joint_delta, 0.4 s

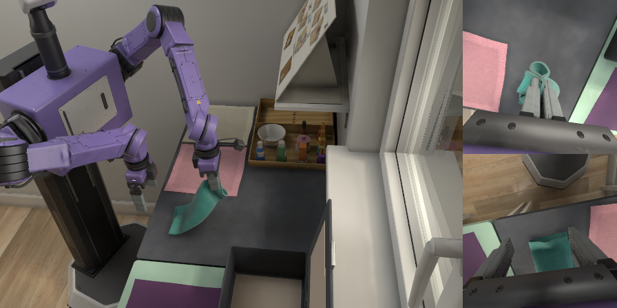R joints 123 29 58 128 -54 -73 86, 350 -70 892, 0 0 -100, -35 94 0, 92. L joints 134 -3 34 87 -15 -62 -94, 529 34 918, 7 2 -100, 41 -91 1, 8. Torso joints 702. Base. Camera 1075 -710 1829, -41 63 -66, 87 49 -7

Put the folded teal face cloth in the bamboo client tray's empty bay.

L541511510507533453525497 B500500500
